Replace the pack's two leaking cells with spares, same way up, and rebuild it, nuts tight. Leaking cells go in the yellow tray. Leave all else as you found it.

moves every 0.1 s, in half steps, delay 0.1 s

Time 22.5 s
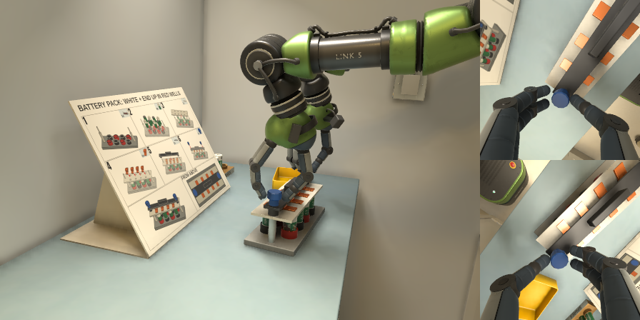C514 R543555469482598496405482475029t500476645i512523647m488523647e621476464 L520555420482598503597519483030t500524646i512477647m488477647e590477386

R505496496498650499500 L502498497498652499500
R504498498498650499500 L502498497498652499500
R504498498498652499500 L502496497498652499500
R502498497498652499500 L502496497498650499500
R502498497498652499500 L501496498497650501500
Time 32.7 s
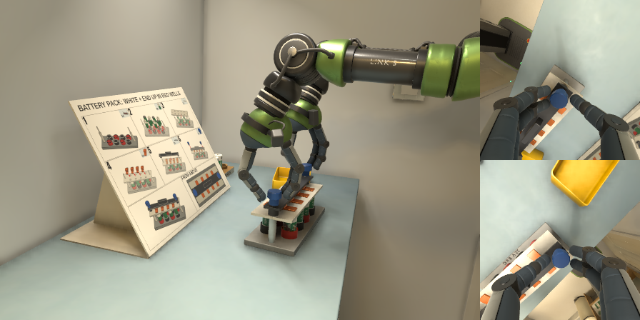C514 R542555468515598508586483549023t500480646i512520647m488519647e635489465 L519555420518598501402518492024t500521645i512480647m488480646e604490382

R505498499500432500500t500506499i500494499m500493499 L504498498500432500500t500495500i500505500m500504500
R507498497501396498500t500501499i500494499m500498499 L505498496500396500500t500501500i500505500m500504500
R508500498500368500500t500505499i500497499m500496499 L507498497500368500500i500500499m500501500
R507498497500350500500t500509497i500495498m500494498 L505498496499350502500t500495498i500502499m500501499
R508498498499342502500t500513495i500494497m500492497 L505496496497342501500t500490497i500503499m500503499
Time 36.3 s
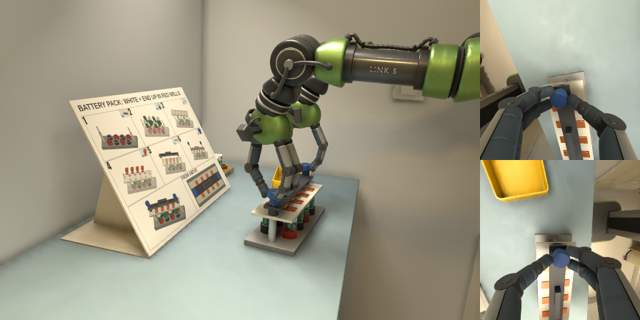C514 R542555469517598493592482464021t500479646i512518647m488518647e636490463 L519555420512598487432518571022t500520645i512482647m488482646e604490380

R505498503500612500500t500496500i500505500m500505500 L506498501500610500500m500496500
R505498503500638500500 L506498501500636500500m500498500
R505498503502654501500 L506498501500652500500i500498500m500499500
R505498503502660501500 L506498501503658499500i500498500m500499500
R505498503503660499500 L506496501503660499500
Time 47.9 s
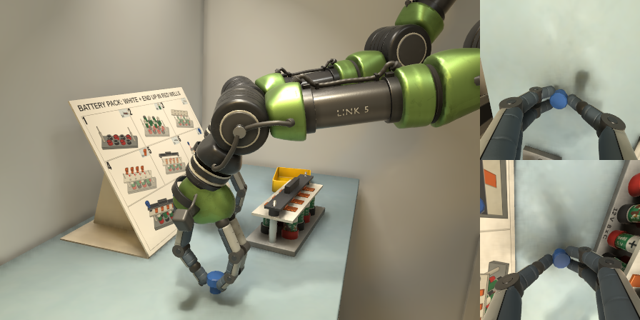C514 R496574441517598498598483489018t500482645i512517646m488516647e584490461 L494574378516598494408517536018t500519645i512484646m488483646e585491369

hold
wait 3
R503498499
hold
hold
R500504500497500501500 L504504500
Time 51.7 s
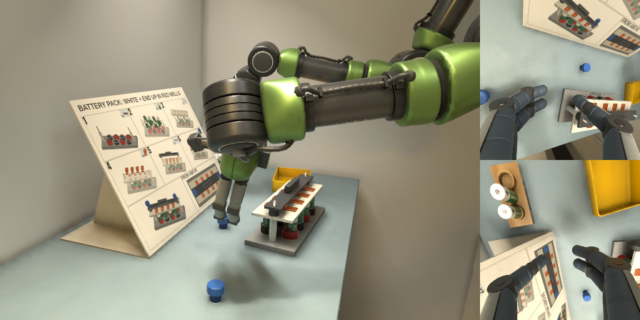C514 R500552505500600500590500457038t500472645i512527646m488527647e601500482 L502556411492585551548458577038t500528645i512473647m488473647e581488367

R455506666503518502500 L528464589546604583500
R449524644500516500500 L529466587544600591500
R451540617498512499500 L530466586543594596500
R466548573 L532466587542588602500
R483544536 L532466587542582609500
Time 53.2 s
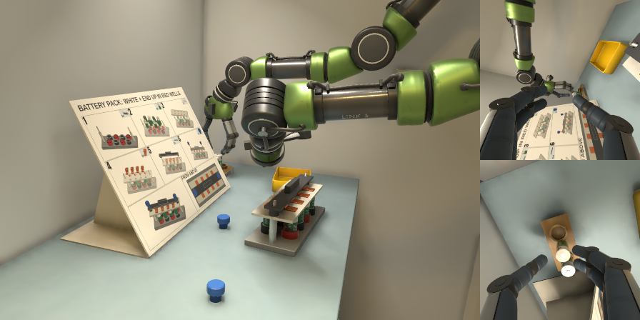C514 R489562534500600500586500448038t500472645i512527646m488527647e584488495 L517537462503505600511599495038t500528645i512473647m488473647e593495380

L505496503503500507500
hold
hold
hold
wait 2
L502498497
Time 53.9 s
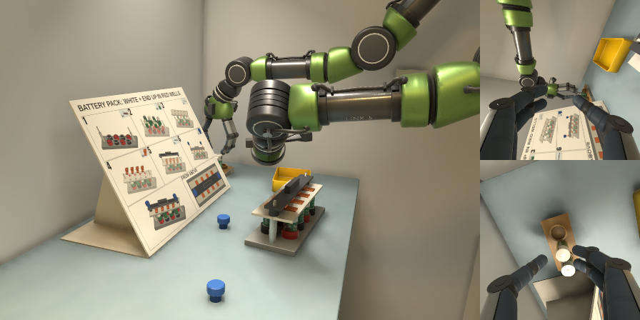C514 R489562534500600500586500448038t500472645i512527646m488527647e584488495 L517536463502503600508600496038t500528645i512473647m488473647e594495380

R503496495 L500498496
hold
hold
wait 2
R502508497t500505500i500495500m500494500
R503518495
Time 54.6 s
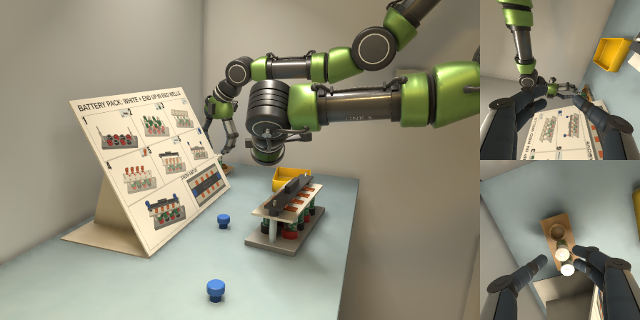C514 R489562534500600500586500448036t500473645i512526646m488527647e584489495 L517536463502503600509600496038t500528645i512473647m488473647e594495380

R504526493t500505500m500494500
R505526491t500505500i500495500m500494500
R504520493t500505500i500495500m500494500
Rt500505500m500494500
Rt500505500i500495500m500494500
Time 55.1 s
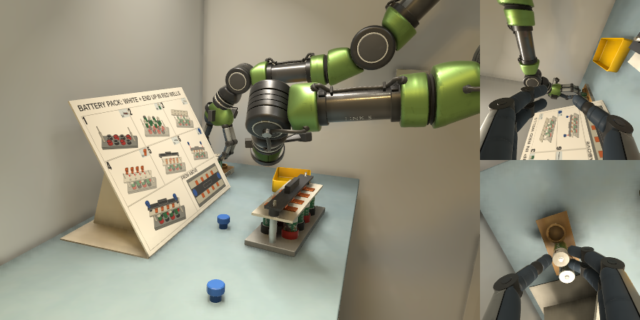C514 R489567533500600500586500448020t500481645i512519646m488518647e583488495 L517536463502503600509600496038t500528645i512473647m488473647e594495380

R504498498t500499500i500495500m500494500
Rt500502499i500499500m500498499
Rt500506498i500497499m500496498
Rt500511496i500496498m500494497
Rt500511496i500494497m500493497
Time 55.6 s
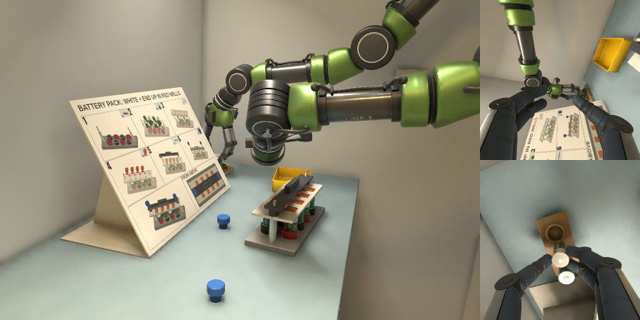C514 R490567533500600500586500448017t500482645i512517647m488516647e584488495 L517536462502503600509600496038t500528645i512473647m488473647e594495380

Ri500493497m500492497
hold
Rt500509497
hold
R502492497
R502486497
R501474498
R503462499
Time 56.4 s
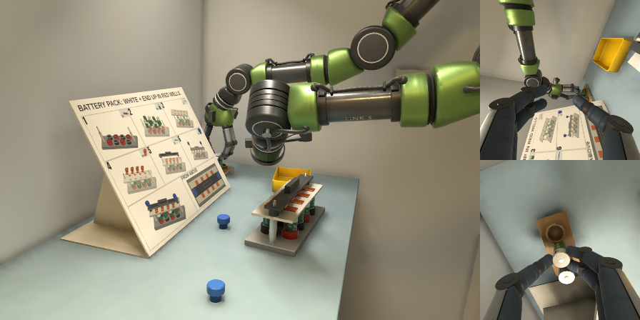C514 R489566533500600500586500448017t500483645i512517646m488516647e584488495 L517536463502503600509600496038t500528645i512473647m488473647e594495380

R512454496495502497500
R527450490484508495500
R546450474462516489500
R566450451436524485500
R576448427414530484500
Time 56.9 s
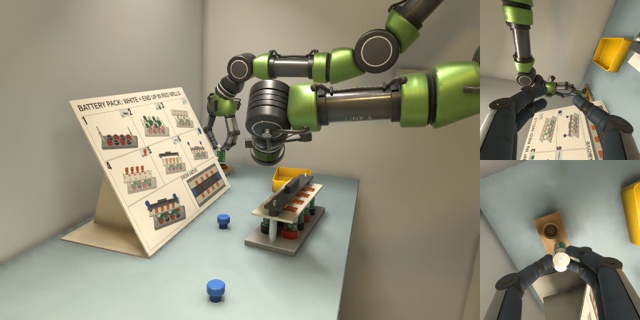C514 R494558531503599488583491444017t500483645i512517646m488516647e588491496 L517536462503503600509600496038t500528645i512473647m488473647e594495380

R579446407399532482500
R572446394390532481500
R565446387387530482500
R558446383386528481500
R555448381384524480500
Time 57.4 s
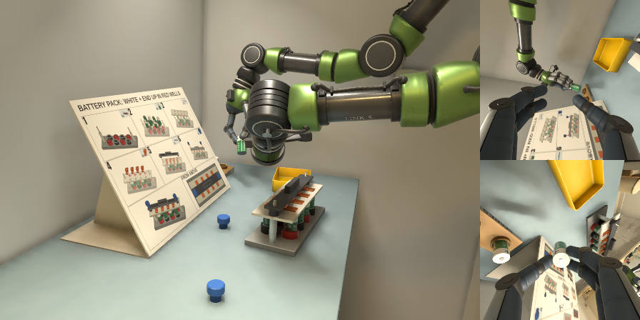C514 R508548511504569427567444451017t500483645i512517646m488516647e594493500 L517536463503503600509600496038t500528645i512473647m488473647e594495380

R550452381386520481500
R545456382394516483500
R535466395415510487500
R522478416445506491500
R511486442
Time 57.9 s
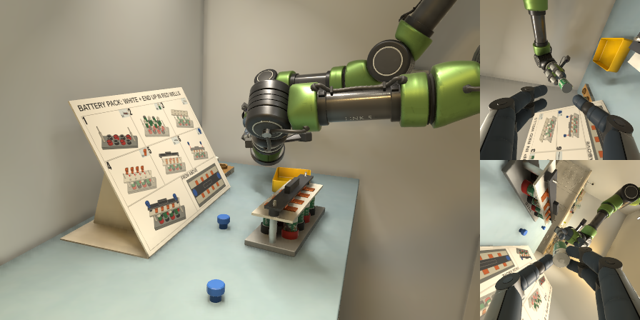C514 R516538488498506400554416494017t500483645i512517646m488515647e599496499 L517536463502503600509600496038t500528645i512473647m488473647e594495380

R506494466488502497500
hold
hold
hold
hold
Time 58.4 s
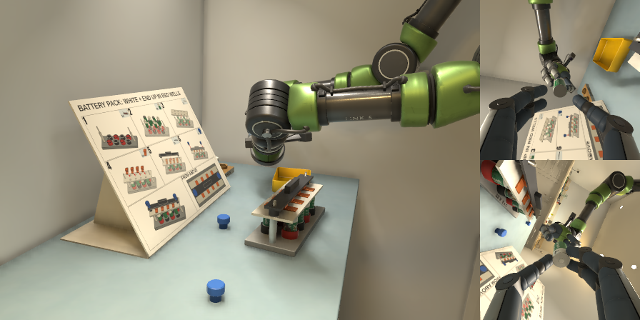C514 R517537482497497400552415501017t500483645i512517646m488515647e600497497 L517536463502503600509600496038t500528645i512473647m488473647e594495380

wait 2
L504498505t500495500i500505500m500506500
L504498512503500499500
L505500526t500495500i500505500m500506500
L506502534504500500500t500495500i500505500m500506500
L505502535t500495500i500505500m500506500
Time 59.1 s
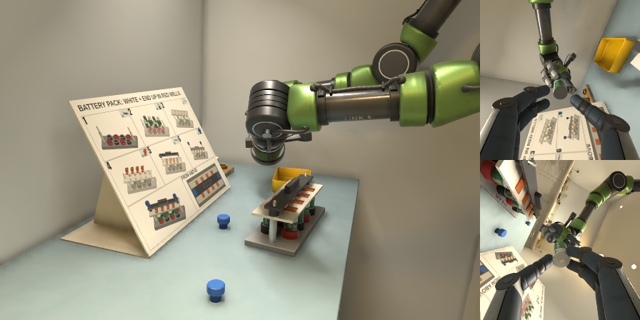C514 R517537482497497400552415501017t500483645i512517646m488515647e600497497 L517536465503502600509600497028t500523645i512477647m488479647e593494382

L506502529504500500500t500495500i500505500m500506500
Lt500495500i500505500m500506500
Lt500501500i500505500m500501500
Lt500499500i500501500m500502499
Lt500495498i500503499m500505498
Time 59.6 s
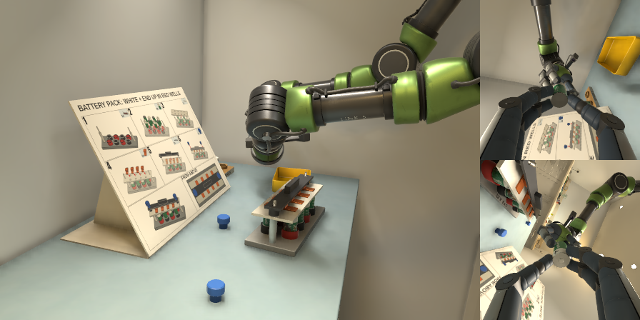C514 R517537482497497400552415501017t500483645i512517646m488515647e600497497 L517537470503500600509600500020t500520646i512483647m488484647e592493383

L503498499t500490497i500504498m500507498
Lt500491497m500506498
hold
Lt500493498
R502498497501500498500t500504499i500496499m500496499
R504498498500500496500t500501500i500499500m500499500 L504498498501500503500
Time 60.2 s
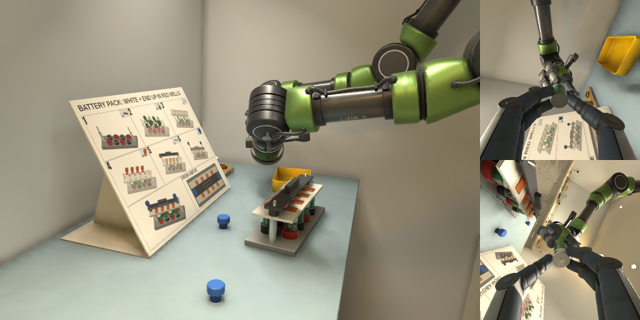C514 R517537482497497400552415501017t500483645i512517646m488515647e600497497 L517537470503500600509600500018t500518645i512483646m488484647e591493383

R504498498500500493500t500498500i500502500m500502500 L504498498500500504500
Rt500497500i500503500m500503500
R503498507t500496500i500504500m500504500 L503496499
R503498523t500494500i500506500m500508500
R496492537505500499500 L502498492
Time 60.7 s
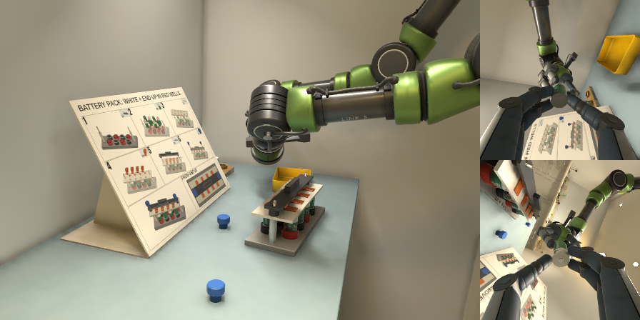C514 R517537483497497400550413501026t500478645i512521646m488520647e599496498 L518537470503500600507600499018t500518645i512483646m488484647e592493383

R487484546514498497500 L504498481498500499500
R467466541534498494500 L515504479486504508500
R437442528558496488500 L532512486468510527500
R410418514581496485500 L555522502445518549500
R393402504596498483500 L574530521429528569500
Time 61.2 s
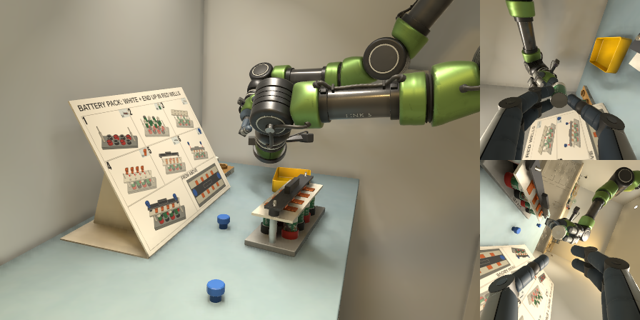C514 R509531491500523403545413480033t500474645i512525646m488525647e593493500 L521539468506515599495599485018t500518645i512483646m488484647e597496382

R383394500604500483500 L586536535418540579500
R379392496607502485500 L592538541411552582500t500492497i500506498m500507497
R379392496609502486500 L594540545411560580500t500491497i500507498m500508497
R380394494608504487500 L594542545411568575500m500509497
R391406491599504489500 L597546541411576568500t500491497
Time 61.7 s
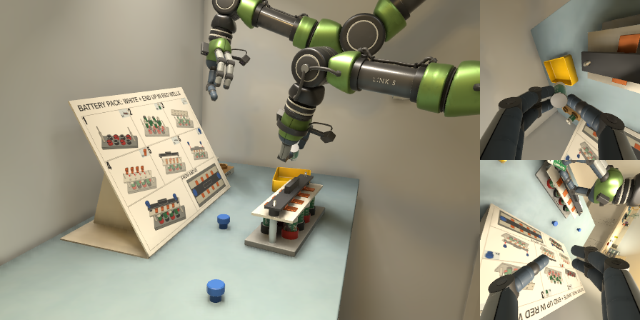C514 R485512492505581442536445425034t500474645i512525646m488525647e571478491 L539549476512573568437558449017t500518645i512483646m488484647e609499390

R411426489586504493500 L598550539409582562500i500506498m500508498
R438460491563504496500 L593556535410582553500t500493497i500505498m500507498
R466496494539502497500 L588564532416578543500t500493498m500506498
R489516498 L570564523432564532500t500492497i500506498m500507497
L546560513456542518500t500494498i500505498m500506498
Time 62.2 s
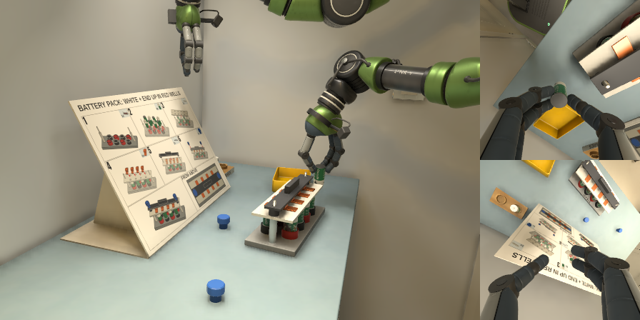C514 R472505492507598480533478408034t500474645i512525646m488525647e559465481 L557562482502600509403505476017t500518645i512483646m488484647e615495406

L523544504
L508526498
R501500494
hold
hold
